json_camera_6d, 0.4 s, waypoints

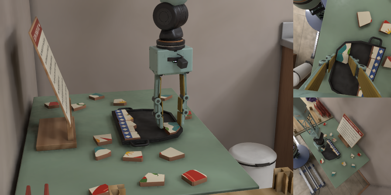R 78 70 1417, 1 95 30, -95 11 -30, 59. Base. Camera 539, -1 -95 -30
{"arm": {"position": [0.078, 0.070, 1.417], "rotation": [0.316, 0.283, -0.906, -0.949, 0.108, -0.297], "gripper": 0.059}, "base": [0.000, 0.000, 0.000]}

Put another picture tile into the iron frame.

{"arm": {"position": [0.076, 0.052, 1.415], "rotation": [0.315, 0.282, -0.906, -0.949, 0.106, -0.297], "gripper": 0.059}, "base": [0.000, 0.000, 0.000]}
